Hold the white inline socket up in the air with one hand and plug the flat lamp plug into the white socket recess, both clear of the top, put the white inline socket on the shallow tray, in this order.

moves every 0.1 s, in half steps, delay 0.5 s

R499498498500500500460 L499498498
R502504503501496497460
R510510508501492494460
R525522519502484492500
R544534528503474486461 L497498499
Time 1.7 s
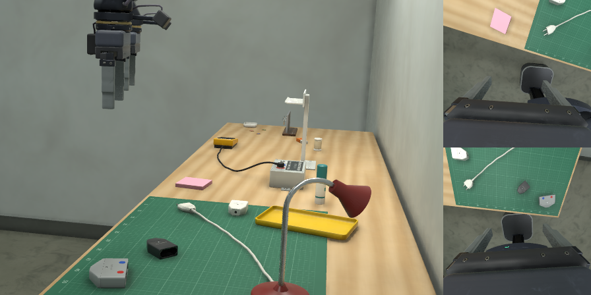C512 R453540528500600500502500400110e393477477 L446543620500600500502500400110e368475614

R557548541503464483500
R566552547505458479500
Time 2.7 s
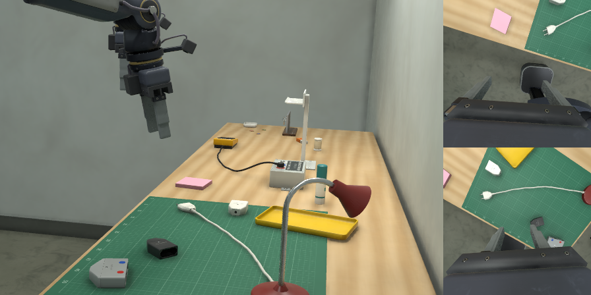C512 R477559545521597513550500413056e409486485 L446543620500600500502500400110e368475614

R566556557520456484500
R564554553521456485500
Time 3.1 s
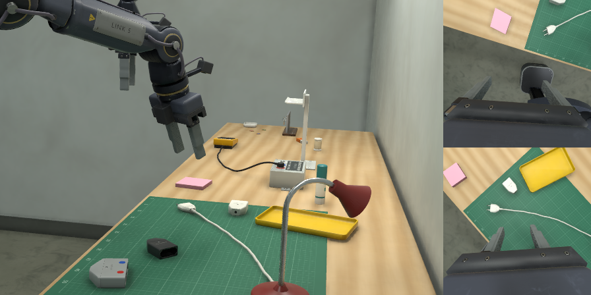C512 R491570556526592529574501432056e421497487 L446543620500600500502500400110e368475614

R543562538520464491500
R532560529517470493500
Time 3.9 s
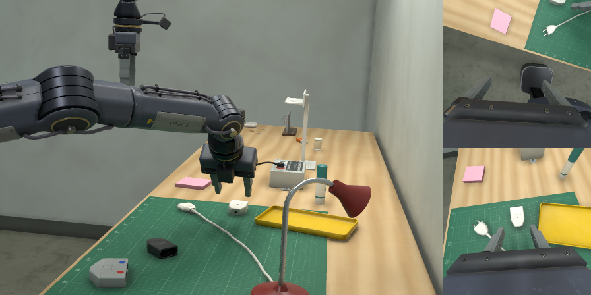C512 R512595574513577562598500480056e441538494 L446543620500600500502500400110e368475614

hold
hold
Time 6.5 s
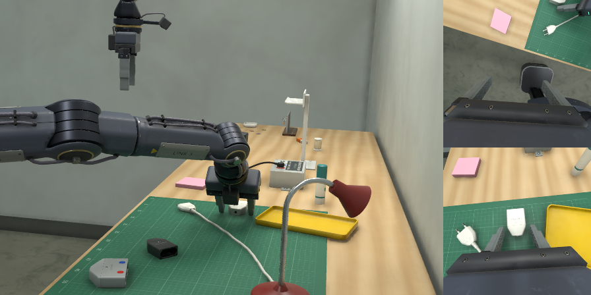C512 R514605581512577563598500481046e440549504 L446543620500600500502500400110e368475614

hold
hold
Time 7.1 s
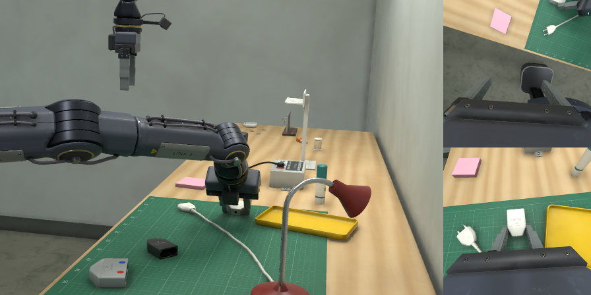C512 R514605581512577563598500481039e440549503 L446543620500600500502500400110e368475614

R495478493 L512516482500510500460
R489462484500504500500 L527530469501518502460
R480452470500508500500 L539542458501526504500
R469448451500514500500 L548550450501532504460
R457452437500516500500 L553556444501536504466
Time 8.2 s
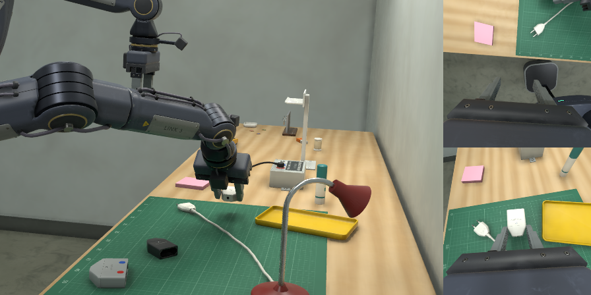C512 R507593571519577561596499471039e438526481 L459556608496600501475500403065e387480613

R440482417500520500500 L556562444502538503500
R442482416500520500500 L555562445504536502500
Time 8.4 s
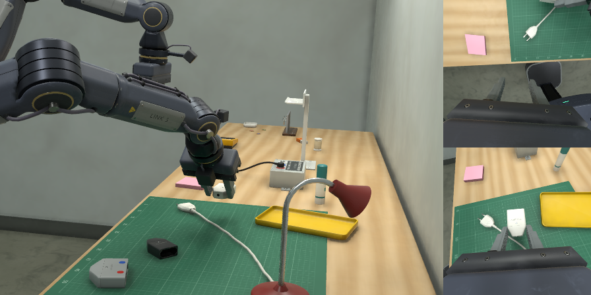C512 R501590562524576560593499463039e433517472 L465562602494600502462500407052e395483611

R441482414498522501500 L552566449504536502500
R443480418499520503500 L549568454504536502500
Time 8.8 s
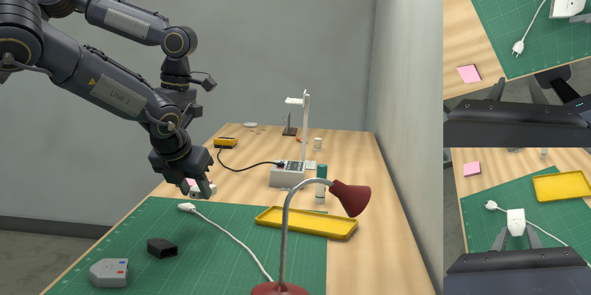C512 R489586545532577555586500450039e421502461 L477575590492600506439500421052e411493605

R463486450500514500500 L516544484502514499500
R477490470498508501500 L505528494
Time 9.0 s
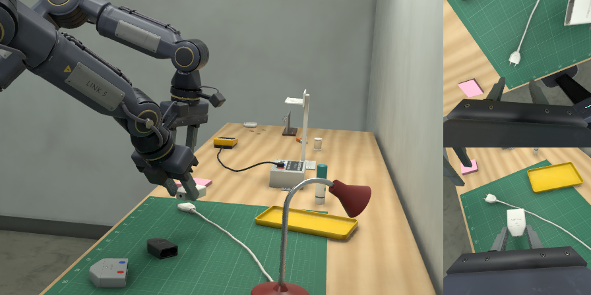C512 R483584536537576553582500443039e413495457 L483582584492599508429500430052e419499601

R487494485 L502512499500502500500
L498504501
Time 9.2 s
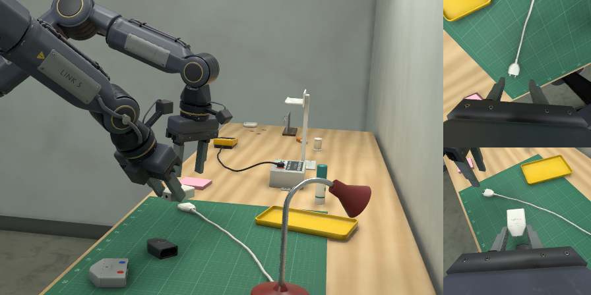C512 R478583528540577550578500437039e406491453 L488589580491599511420500439052e424505597

L498500501
hold
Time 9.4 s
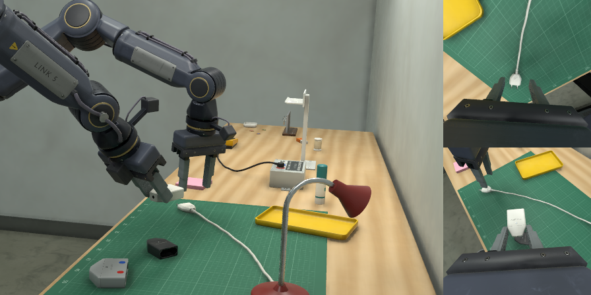C512 R473581521543576548574500432039e400487452 L490595577492599512416500446052e427509595

hold
hold
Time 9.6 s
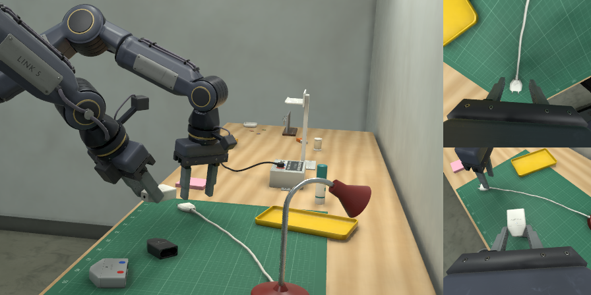C512 R471580518544577546572500431039e398486451 L491598577492599512415500447052e427510595

hold
hold
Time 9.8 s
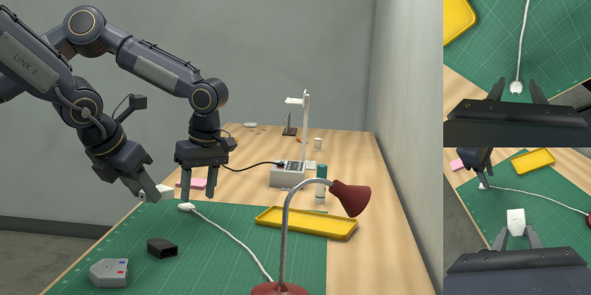C512 R471580518544577546572500431039e398486451 L491598577492599512415500447052e427510595

R498500501 L496496501
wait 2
R498498501
hold
L498500501
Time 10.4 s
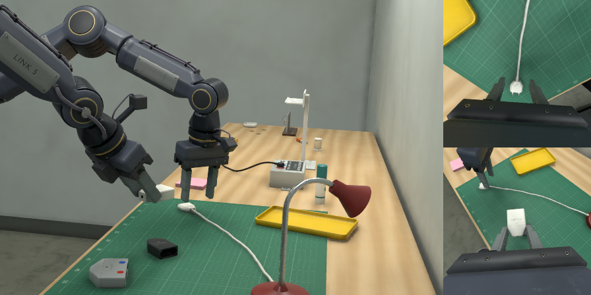C512 R471580518544577546572500431039e398486451 L491598577492599512415500447052e427510595

L497506502
L495516503
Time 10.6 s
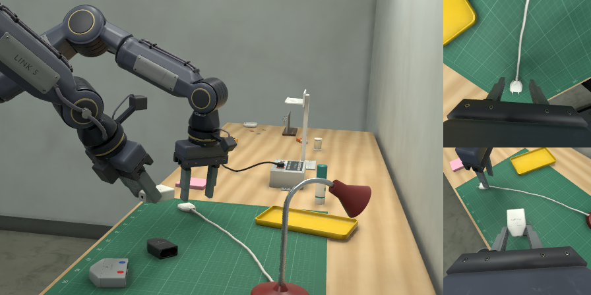C512 R471580518544577546572500431039e398486451 L491598577492599512415500447052e427509595

L495530503
L496538505
L496536505
L496526505
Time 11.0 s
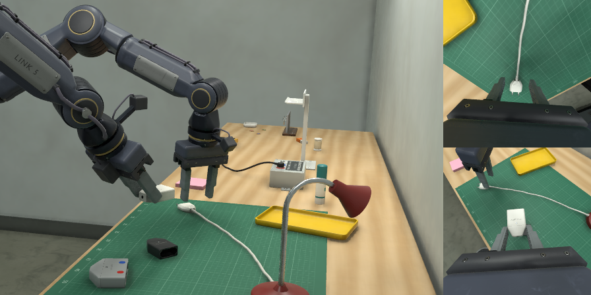C512 R471580518544577546572500431039e398486451 L491598577492599512415500447052e427510595

L495514503
hold
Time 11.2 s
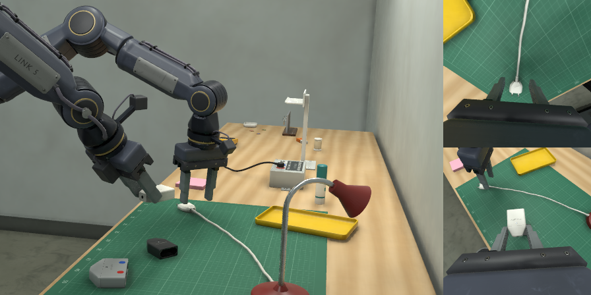C512 R471580518544577546572500431039e398486451 L491601577492599512415500447052e428510595

hold
hold
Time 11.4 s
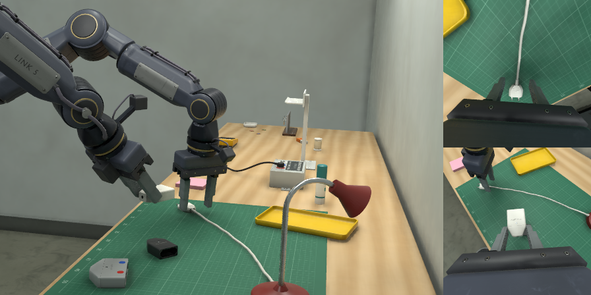C512 R471580518544577546572500431039e398486451 L490605578492599512415500447052e429512595

L499498498499498498460
L499498498499498498460
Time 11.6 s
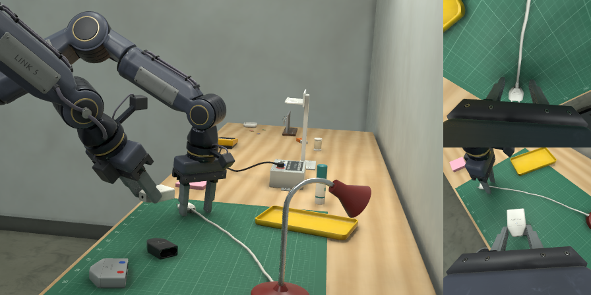C512 R471580518544577546572500431039e398486451 L490607578492599512415500447052e429513596

L498498501500500500460
L498498501
hold
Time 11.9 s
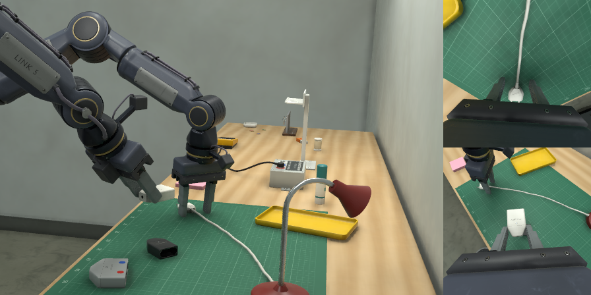C512 R471580518544577546572500431039e398486451 L490607578492599512415500447052e429513596

L497498499500500500461
hold
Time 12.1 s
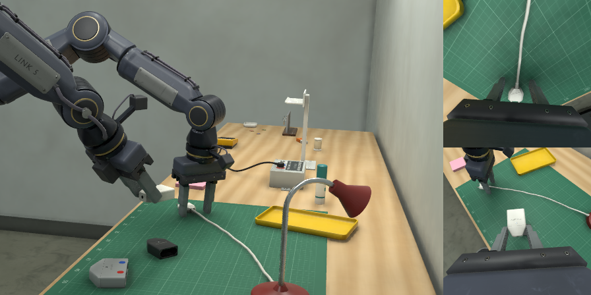C512 R471580518544577546572500431039e398486451 L490607578493599512416500446052e429513596

hold
hold
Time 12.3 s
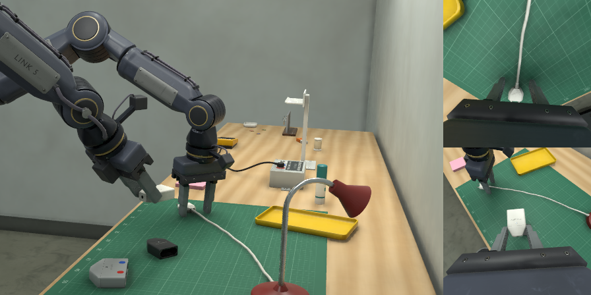C512 R471580518544577546572500431039e398486451 L490607578492599512416500447039e429513596

hold
hold
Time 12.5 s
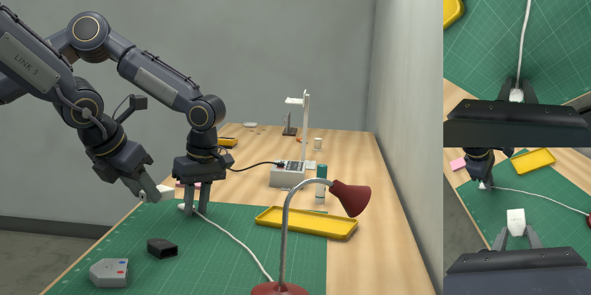C512 R471580518544577546572500431039e398486451 L490607578492599512415500447012e429513596

hold
L498490501
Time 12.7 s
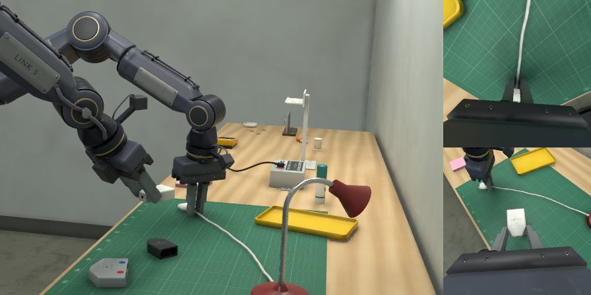C512 R471580518544577546572500431039e398486451 L490607578492599512415500447007e429513596

L499478498500498500500
L499456496500494500500
L500438490500486500500
L500426483500470500500
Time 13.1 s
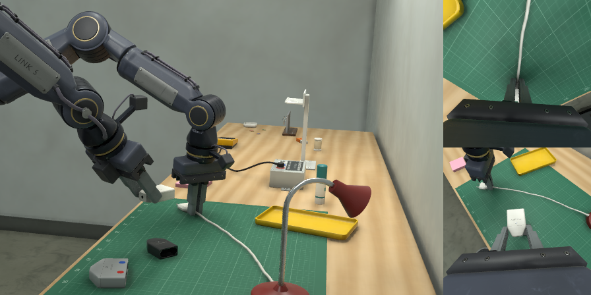C512 R471580518544577546572500431039e398486451 L490607578492599512416500447007e429513596

L499426474500454500500
L496438473500438500500
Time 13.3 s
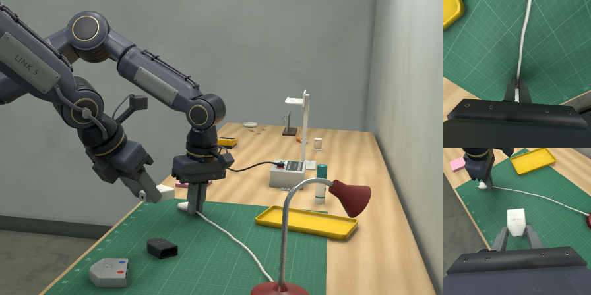C512 R471580518544577546572500431039e398486451 L490605578492599512416500446007e429512596

L494450477500430500500
L490464482500424500500
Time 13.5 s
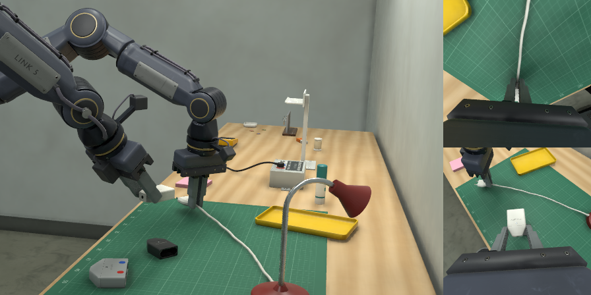C512 R471580518544577546572500431039e398486451 L490599577492599511418500443007e427510595

L489472481500420500500
L493480473500418500500
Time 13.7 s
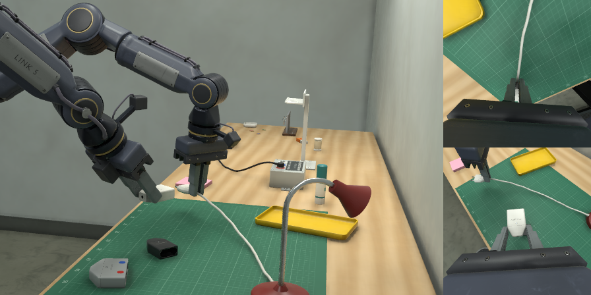C512 R471580518544577546572500431039e398486451 L490592575490599510428500430007e426507593

L500482458500416500500
L506488442500418500500
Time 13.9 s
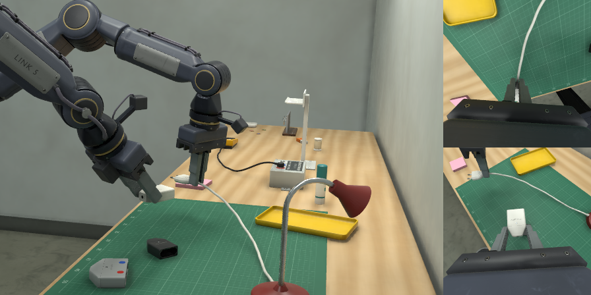C512 R471580518544577546572500431039e398486451 L490586572488599507447500415007e425506591

L513492430500416500500
L518494420499418498500
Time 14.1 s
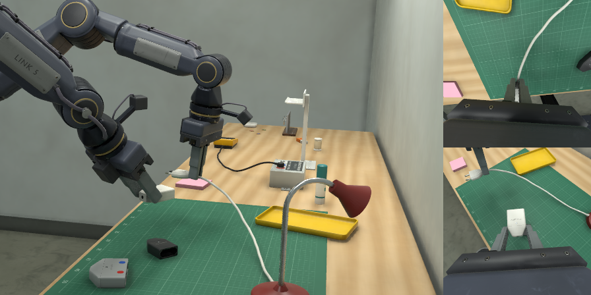C512 R471580518544577546572500431039e398486451 L489584570487599504473500404007e425504590

L518494417499424498500
L509496421499438498500
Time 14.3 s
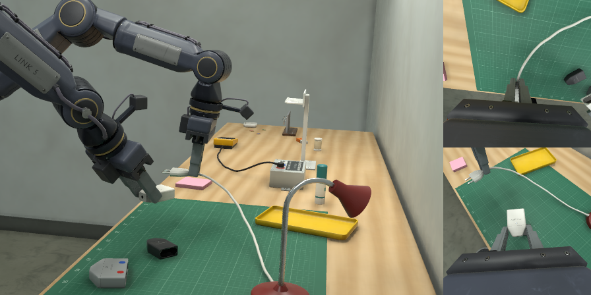C512 R471580518544577546572500431039e398486451 L489582566486599500502500400007e424504588

L499498432500454500500
L491498455500476500500
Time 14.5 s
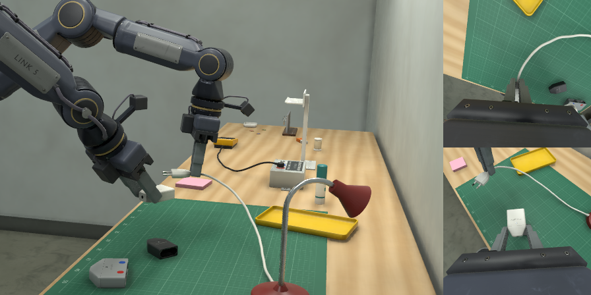C512 R471580518544577546572500431039e398486451 L491581559486599496532500405007e425505584

L487498475500490500500
L489498491
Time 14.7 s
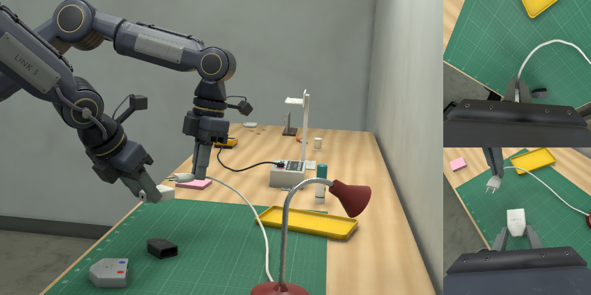C512 R471580518544577546572500431039e398486451 L493580551488599492556500417007e426507579

hold
hold
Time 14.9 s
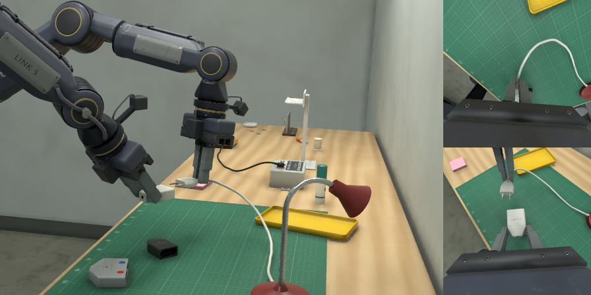C512 R471580518544577546572500431039e398486451 L493580543490599490570500428007e426507575

L498498501
hold
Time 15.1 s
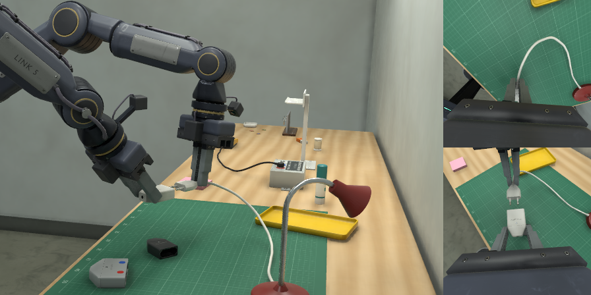C512 R471580518544577546572500431039e398486451 L492580540490599490573500431007e426507574

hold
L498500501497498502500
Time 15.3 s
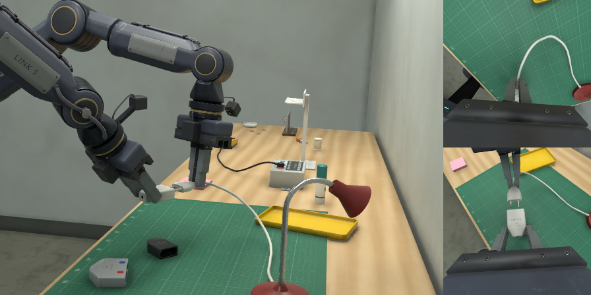C512 R471580518544577546572500431039e398486451 L491580540490599490573500431007e425506573

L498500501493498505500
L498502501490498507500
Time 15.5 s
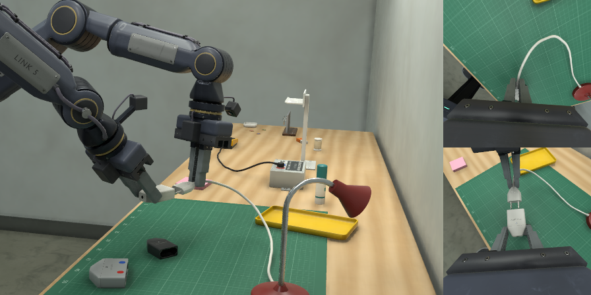C512 R471580518544577546572500431039e398486451 L492580540490599490573500431007e425506574

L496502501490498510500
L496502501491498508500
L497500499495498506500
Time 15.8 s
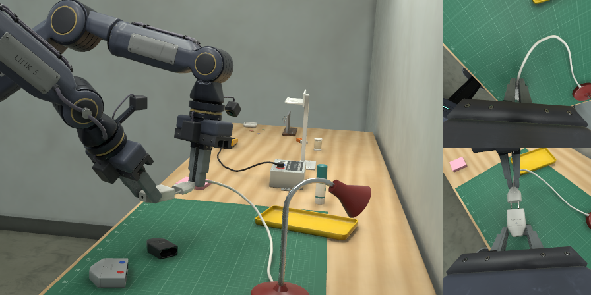C512 R471580518544577546572500431039e398486451 L492580540490599489573500432007e425507574

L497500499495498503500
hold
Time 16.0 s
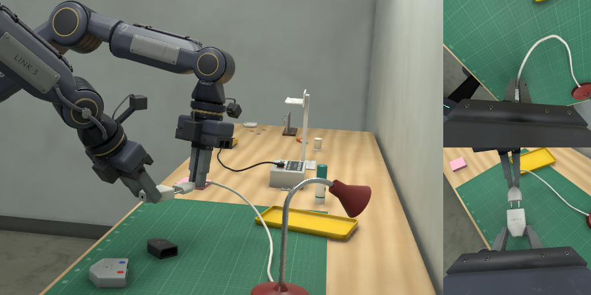C512 R471580518544577546572500431039e398486451 L492581540488598486573500432007e426508575

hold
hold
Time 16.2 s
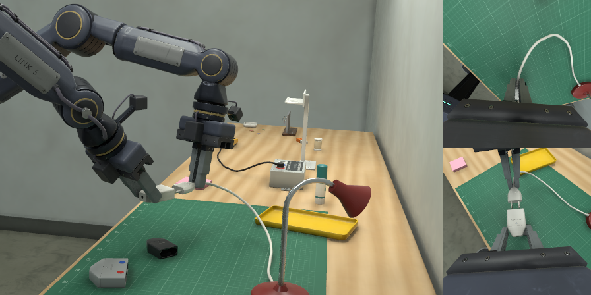C512 R471580518544577546572500431039e398486451 L492581540484597483574500433007e428510576

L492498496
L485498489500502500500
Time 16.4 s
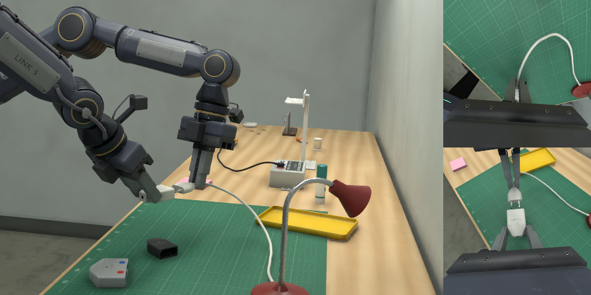C512 R471580518544577546572500431039e398486451 L491581540483597481574500433007e428510576

L480498482
L476498480
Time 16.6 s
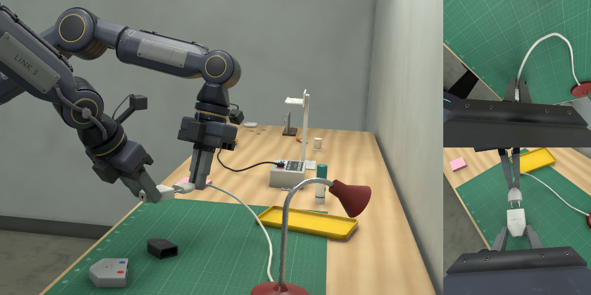C512 R471580518544577546572500431039e398486451 L491581540483597480575500433007e428510576

L479498480
L481498484
L485498489
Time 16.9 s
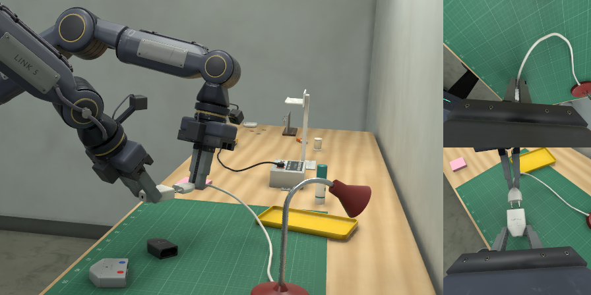C512 R471580518544577546572500431039e398486451 L491581539483597481575500433007e428510576

L490498492
hold
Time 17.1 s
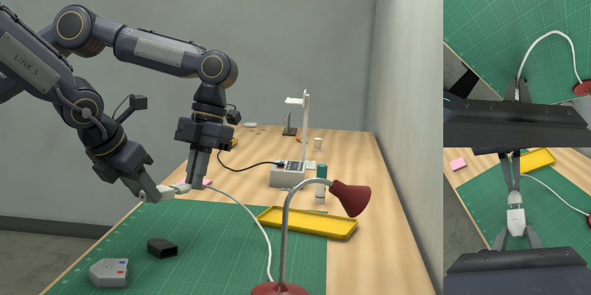C512 R471580518544577546572500431039e398486451 L489581537483597481574500433007e427508576

L495498496
hold
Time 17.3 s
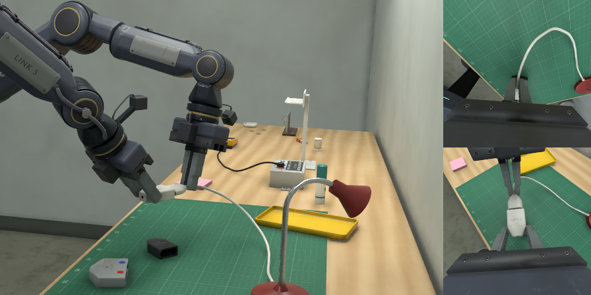C512 R471580518544577546572500431039e398486451 L487581535483597481574500433007e426507575

hold
L491498494
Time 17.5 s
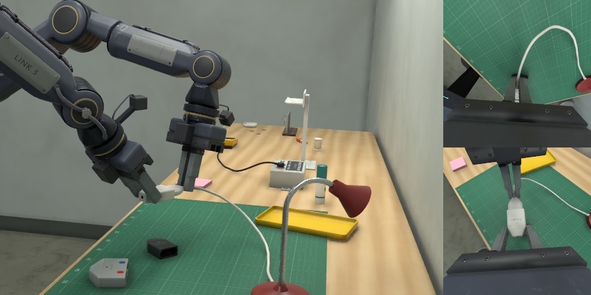C512 R471580518544577546572500431039e398486451 L486581534483597481574500433007e425506575

L488498489
L484498484
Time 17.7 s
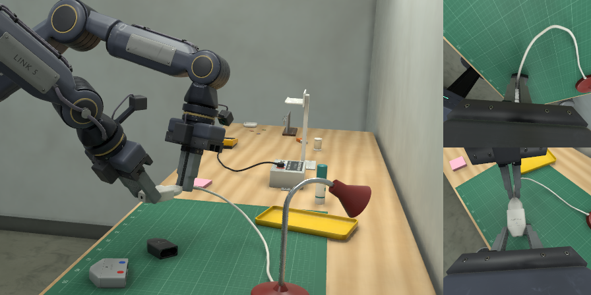C512 R471580518544577546572500431039e398486451 L486581534483597481574500433007e425506575

L481498484
L481498484e498498501
L480498482
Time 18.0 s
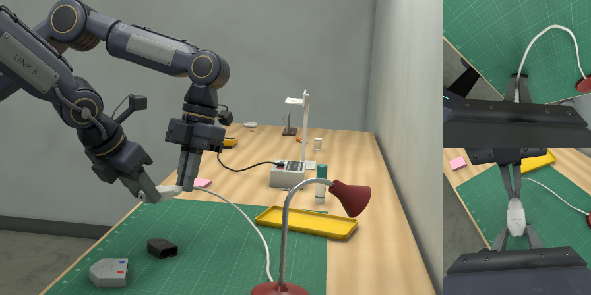C512 R471580518543577546572500431039e398486451 L486581534483597481574500433007e425506575

L481498479
L480498478
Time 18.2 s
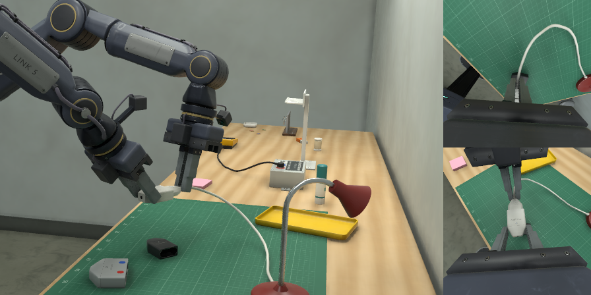C512 R471580517544577546572500431039e398486451 L485581533483597481574500433007e424505574

hold
hold
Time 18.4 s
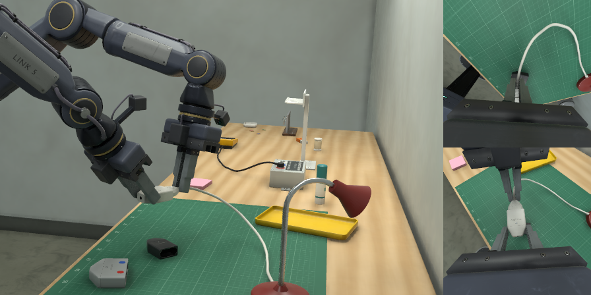C512 R470580517543578546572500431039e397486451 L484581532484597482574500433007e424504574

hold
L490498492
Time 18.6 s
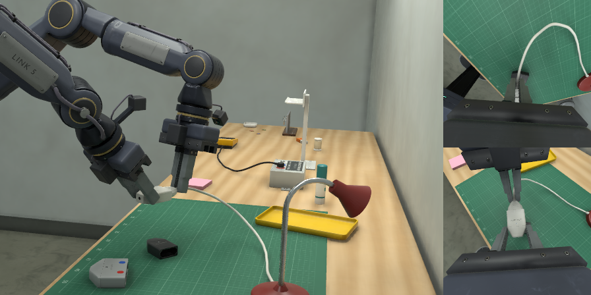C512 R470581517543578546572501431039e397486451 L483581531484597482574500433007e424504574

L495498496
L500498500
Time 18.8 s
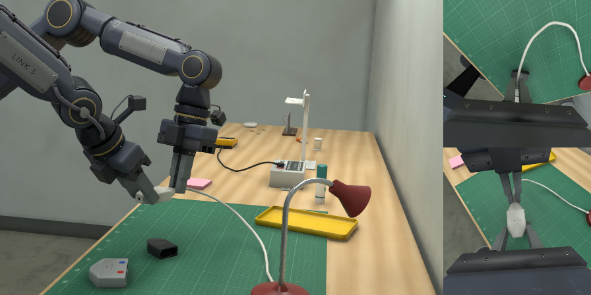C512 R470581517543578545572501431039e397486451 L482582530484597482574500433007e423504574

L502498503
L501498504
hold
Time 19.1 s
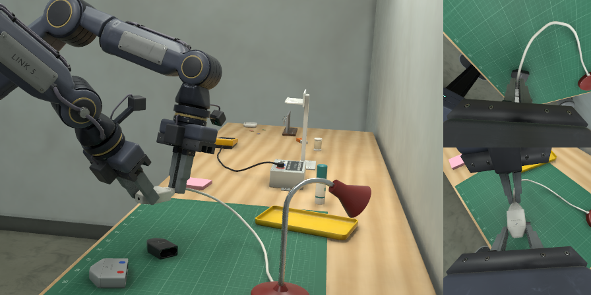C512 R470581517543578545572501431039e397486451 L482582530484597482574500433007e423504574

hold
hold
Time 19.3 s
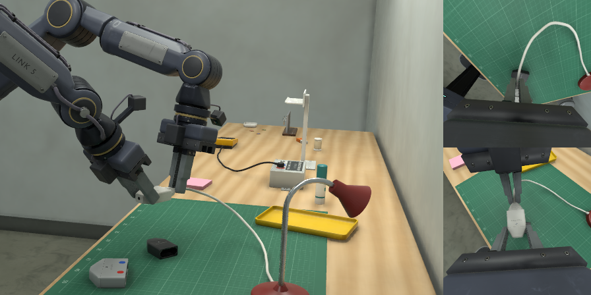C512 R470580517543578546572500431039e397486451 L483581531484597482574500433007e424504574

L499498503
L503498505
